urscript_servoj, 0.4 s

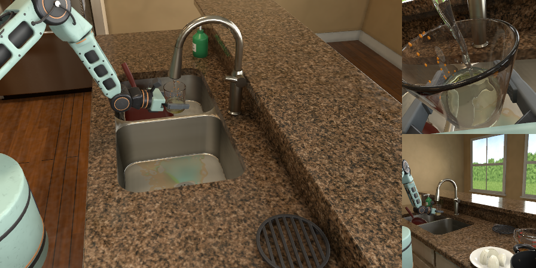R joints -6 60 -12 102 -143 54 -2, 736 -163 72, 79 -56 -26, -57 -82 0, 74. Torso joints 251. Camera -175 -826 764, 67 43 -60, 54 -84 1
servoj([-0.1019, 1.0535, -0.2150, 1.7846, -2.4890, 0.9482, -0.0378])
rq_move(20)
set_torso([0.251])

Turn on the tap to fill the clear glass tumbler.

servoj([-0.1020, 1.0519, -0.2150, 1.7861, -2.4891, 0.9484, -0.0378])
rq_move(77)
